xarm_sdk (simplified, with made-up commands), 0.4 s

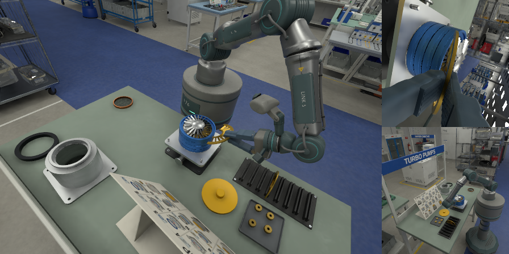R 305 360 192, 20 -88 -43, 9 -42 90, 3. Base. Camera 740 572 647, -53 -49 -69, -74 66 10
arm.set_servo_cartesian([305.0, 359.8, 191.7, 115.2, -0.2, 12.9])
arm.set_gripper_position(28)
base.move(0.0, 0.0, 0.0)

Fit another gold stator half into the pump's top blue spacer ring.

arm.set_servo_cartesian([307.7, 350.7, 186.5, 114.2, -0.2, 12.9])
arm.set_gripper_position(0)
base.move(0.1, 0.0, 0.0)
